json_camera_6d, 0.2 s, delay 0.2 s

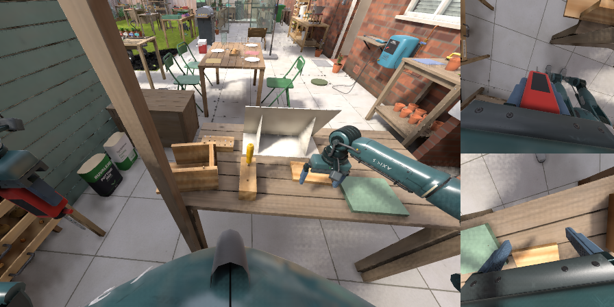R 329 107 620, 0 73 68, -99 -9 10, 110. L -397 96 349, 1 72 69, 100 -1 0, 42. Base. Head 0 44. Camera 633, 0 -72 -70
{"right": {"position": [0.329, 0.107, 0.620], "rotation": [-0.131, 0.678, -0.724, -0.991, -0.089, 0.097], "gripper": 0.110}, "left": {"position": [-0.397, 0.096, 0.349], "rotation": [-0.006, -0.692, 0.722, 1.000, -0.013, -0.005], "gripper": 0.042}, "base": [0.000, 0.000, 0.000], "head": [0.000, 0.768]}

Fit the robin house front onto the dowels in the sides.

{"right": {"position": [0.374, 0.096, 0.699], "rotation": [-0.127, 0.685, -0.718, -0.992, -0.088, 0.092], "gripper": 0.110}, "left": {"position": [-0.397, 0.096, 0.349], "rotation": [-0.006, -0.691, 0.722, 1.000, -0.013, -0.005], "gripper": 0.032}, "base": [0.000, 0.000, 0.000], "head": [0.000, 0.768]}
